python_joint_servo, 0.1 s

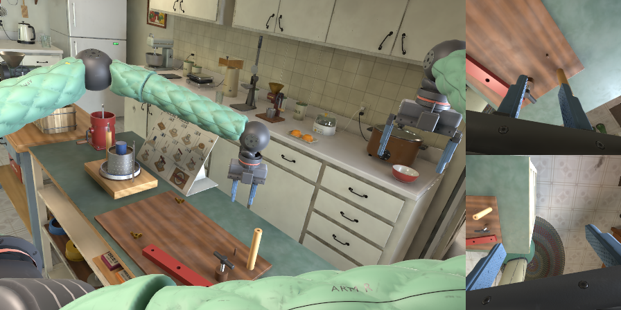R joints 140 63 -123 88 110 -103 21, 740 -573 514, 0 0 -100, 0 -100 0, 110. L joints 106 8 -105 89 106 -78 101, 752 -190 233, 0 1 -100, 42 -91 -1, 44. Torso joints 705. Base. Camera -30 -499 749, 83 38 -41, 48 -87 15
right.servo_j([2.441, 1.092, -2.139, 1.532, 1.921, -1.806, 0.370])
right.gripper.move(0.110)
left.servo_j([1.856, 0.140, -1.841, 1.545, 1.858, -1.362, 1.770])
left.gripper.move(0.044)
torso.move(0.705)
base.move(0.000, 0.000, 0.000)

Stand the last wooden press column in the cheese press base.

left.servo_j([1.837, 0.061, -1.836, 1.493, 1.854, -1.350, 1.792])
